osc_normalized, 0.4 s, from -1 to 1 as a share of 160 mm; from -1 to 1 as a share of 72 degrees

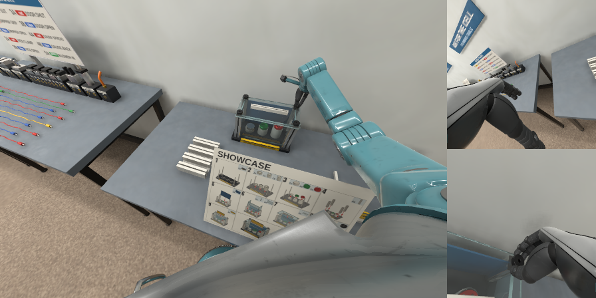R 575 -561 960, 0 1 -100, 49 -87 0, 19, tips 15 30 124, 25 64 126, 7 65 125. L 424 377 1212, 0 0 -100, -100 0 0, 96, tips 15 12 123, 21 -106 124, 4 -106 125. Base. Head -20 52. Camera 127 -25 1391, 58 -21 -79, -34 -94 0

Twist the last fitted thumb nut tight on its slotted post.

[0.003, 0.000, 0.003, -0.003, 0.001, -0.420, 0.91, -0.001, -0.019, 0.005, 0.001, 0.007, 0.001, -0.004, 0.015, 0.003, 0.000, 0.000, 0.000, 0.000, 0.000, 0.000, -1.00, 0.000, 0.000, 0.000, 0.000, 0.000, 0.000, 0.000, 0.000, 0.000, 0.000, 0.000, 0.000, 0.000, 0.000]
